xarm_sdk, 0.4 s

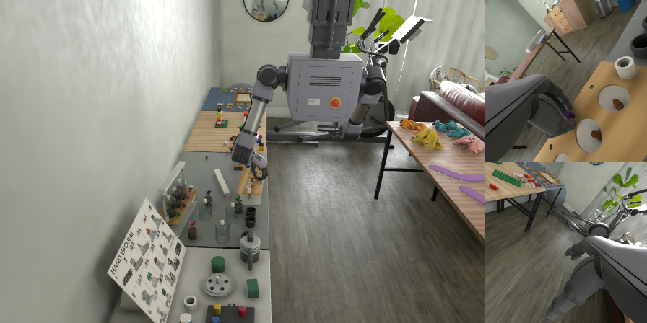R 620 -250 203, 0 0 -100, 100 0 0, 96, tips 15 -12 123, 26 105 124, 5 106 125, -11 40 66, -27 38 60. L 190 246 94, 12 -4 -99, 41 91 1, 17, tips 15 -30 124, 22 -62 125, 5 -62 125, -12 -41 60, -27 -38 54. Base. Camera -1537 257 1092, 89 4 -46, 5 -100 1
right.set_servo_cartesian([619.6, -250.2, 203.2, -180.0, 0.0, 90.0])
right.set_gripper_position(850)
right.move_thumb(15.0, -12.3, 123.0)
right.move_index(25.9, 105.4, 124.4)
right.move_middle(5.0, 106.3, 125.3)
right.move_ring(-11.3, 40.3, 66.0)
right.move_little(-27.1, 37.8, 59.9)
left.set_servo_cartesian([189.6, 246.1, 94.0, 179.5, 7.1, 156.0])
left.set_gripper_position(149)
left.move_thumb(15.1, -30.5, 124.2)
left.move_index(21.8, -62.1, 125.1)
left.move_middle(5.0, -62.4, 125.4)
left.move_ring(-11.5, -40.8, 59.5)
left.move_little(-27.3, -38.4, 54.0)
base.move(0.0, 0.0, 0.0)

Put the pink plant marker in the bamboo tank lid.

right.set_servo_cartesian([619.5, -250.0, 203.0, -180.0, 0.0, 90.0])
right.move_thumb(15.0, -12.0, 123.1)
right.move_ring(-11.1, 40.4, 66.6)
right.move_little(-26.8, 37.5, 59.9)
left.set_servo_cartesian([211.3, 257.2, 142.3, 181.0, 7.1, 171.7])
left.set_gripper_position(209)
left.move_thumb(15.1, -27.9, 124.2)
left.move_index(21.8, -65.3, 125.1)
left.move_middle(5.0, -65.9, 125.4)
left.move_ring(-11.5, -40.3, 64.9)
left.move_little(-27.3, -37.4, 58.5)
